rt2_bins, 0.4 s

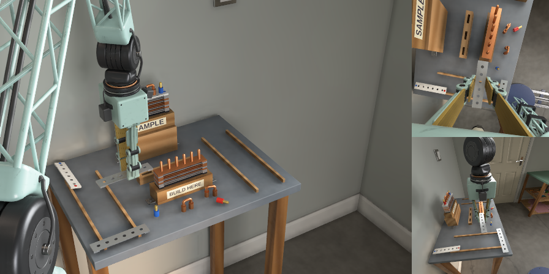R 559 -391 938, 2 0 -100, -100 -5 -2, 31. Base. Camera -597 18 1795, 74 -41 -53, -49 -87 -1

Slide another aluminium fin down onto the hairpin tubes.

0 125 63 157 127 129 120 223 128 128 128
